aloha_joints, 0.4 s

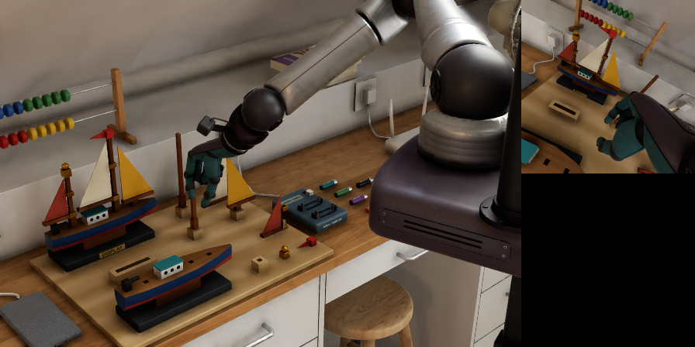R joints 54 81 59 108 40 -41 -72, 575 -12 168, 8 26 -96, 95 -30 0, 15, tips 15 25 124, 16 66 126, 6 44 73, -10 40 65, -21 39 59. Torso joints 862. Base. Camera -260 1064 891, 48 -75 -45, -84 -54 -1
[0.941, 1.417, 1.027, 1.893, 0.702, -0.711, -1.253, 0.16, 0.015, 0.025, 0.124, 0.016, 0.066, 0.126, 0.006, 0.044, 0.073, -0.010, 0.040, 0.065, -0.021, 0.039, 0.059, 0.862, 0.000, 0.000, 0.000]

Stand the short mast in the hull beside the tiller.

[0.932, 1.310, 0.940, 1.649, 1.014, -0.438, -1.527, 0.15, 0.015, 0.026, 0.124, 0.015, 0.067, 0.126, 0.006, 0.044, 0.075, -0.011, 0.040, 0.066, -0.021, 0.039, 0.060, 0.861, 0.000, 0.000, 0.000]
